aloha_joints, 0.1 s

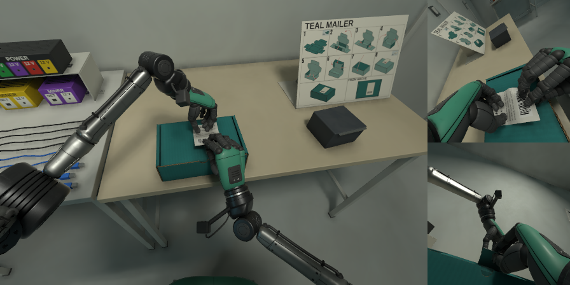R joints 8 26 -51 106 62 42 -40, 467 16 892, 87 46 -20, 26 -8 96, 0, tips 15 38 124, 20 48 125, 4 50 125, -13 47 122, -27 50 110. L joints 56 22 -43 88 61 -82 -18, 537 33 875, -10 6 -99, -46 88 10, 12, tips 15 -33 124, 21 -60 125, 4 -59 124, -12 -61 121, -27 -63 110. Torso joints 233. Base. Head 0 42. Camera 142 0 1279, 64 0 -77, 0 -100 0
[0.977, 0.381, -0.746, 1.537, 1.060, -1.437, -0.319, 0.12, 0.015, -0.033, 0.124, 0.021, -0.060, 0.125, 0.004, -0.059, 0.124, -0.012, -0.061, 0.121, -0.027, -0.063, 0.110, 0.148, 0.459, -0.882, 1.858, 1.086, 0.738, -0.690, 0.00, 0.015, 0.038, 0.124, 0.020, 0.048, 0.125, 0.004, 0.050, 0.125, -0.013, 0.047, 0.122, -0.027, 0.050, 0.110, 0.233, 0.000, 0.000, 0.000, 0.000, 0.734]

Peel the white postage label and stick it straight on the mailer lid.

[0.968, 0.381, -0.749, 1.525, 1.057, -1.428, -0.329, 0.14, 0.015, -0.033, 0.124, 0.021, -0.061, 0.125, 0.004, -0.061, 0.125, -0.012, -0.061, 0.121, -0.027, -0.063, 0.110, 0.150, 0.458, -0.882, 1.857, 1.087, 0.736, -0.690, 0.00, 0.017, 0.048, 0.120, 0.021, 0.042, 0.122, 0.004, 0.048, 0.124, -0.013, 0.047, 0.122, -0.027, 0.049, 0.110, 0.232, 0.000, 0.000, 0.000, 0.002, 0.734]
